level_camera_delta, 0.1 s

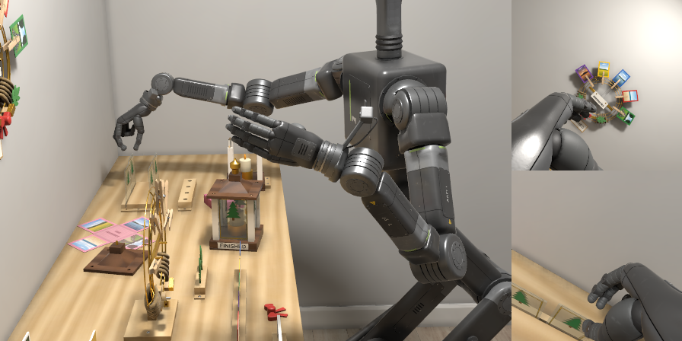R -404 599 2046, -3 99 -15, -100 -3 -1, 22, tips 15 29 125, 23 66 126, 6 65 125, -10 40 66, -21 39 60. L -3 320 1262, -67 -18 72, 64 36 68, 96, tips 15 12 123, 21 -106 124, 4 -106 125, -13 -107 122, -28 -104 102. Base. Camera 752, -1 32 95, 100 2 0

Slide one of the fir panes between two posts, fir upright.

R501511497500500500499t500501500i500498500m500499500r500500500l501500499 L500500500 B500500500
